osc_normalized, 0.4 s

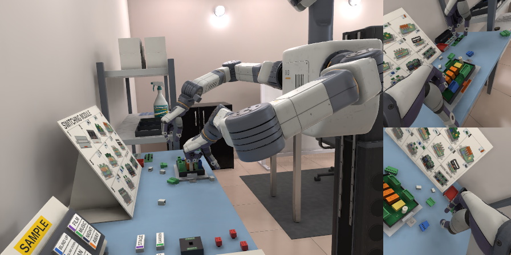R 516 -297 98, 0 0 -100, 97 25 0, 9, tips 15 30 124, 15 64 125, 6 44 74, -10 40 66, -21 39 60. L 442 -103 43, -5 -26 -96, -86 50 -9, 49, tips 7 29 113, 20 -33 76, 7 -35 79, -8 -33 67, -20 -34 60. Base. Camera 560 860 351, -11 -98 -18, -99 12 -6

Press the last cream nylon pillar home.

[0.000, 0.000, 0.000, 0.000, 0.000, 0.000, 0.81, 0.000, 0.000, 0.000, 0.000, 0.000, 0.000, 0.000, 0.000, 0.000, 0.000, 0.000, 0.000, 0.000, 0.000, 0.000, -0.009, -0.419, 0.079, 0.000, 0.000, 0.000, -0.02, 0.000, 0.000, 0.000, 0.000, 0.000, 0.000, 0.000, 0.000, 0.000, 0.000, 0.000, 0.000, 0.000, 0.000, 0.000, 0.000, 0.000, 0.000]
